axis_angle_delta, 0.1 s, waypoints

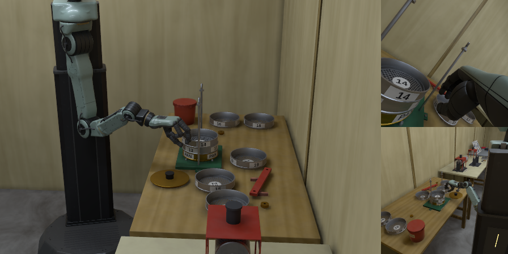R 465 425 130, 27 50 -82, 43 70 57, 20, tips 19 36 148, 31 76 150, 8 76 149, -13 48 80. Base. Camera 2535 28 985, -92 19 -35, 20 98 0

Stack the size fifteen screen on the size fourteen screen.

position: 4.7 1.0 -1.0; rotation: -0.03 -0.09 -1.00 6.0; gripper: 2.1; thumb: 0.0 0.0 0.0; index: 0.0 0.0 0.0; middle: 0.0 0.1 -0.1; ring: 0.0 0.0 0.0
base: 0.0 0.0 0.0
